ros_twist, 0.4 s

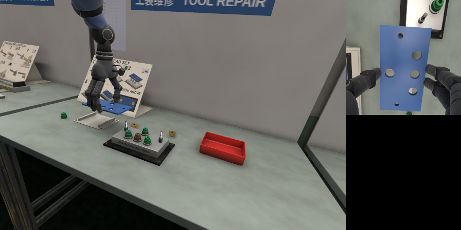R 590 -441 111, 0 -1 -100, -99 17 0, 87, tips 0 -57 176, 15 53 178, -15 53 178. Base. Camera 10 -823 351, 92 15 -37, 21 -97 11

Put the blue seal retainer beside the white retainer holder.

twist: {linear: {x: 0.071, y: 0.164, z: -0.103}, angular: {x: 0.00, y: 0.00, z: 0.00}}
gripper: {position: 0.073}
thumb: {thumb_x: 0.000, thumb_y: 0.000, thumb_z: 0.000}
index: {index_x: 0.000, index_y: 0.000, index_z: 0.000}
middle: {middle_x: 0.000, middle_y: 0.000, middle_z: 0.000}
cmd_vel: {linear: {x: 0.000, y: 0.000}, angular: {z: 0.000}}
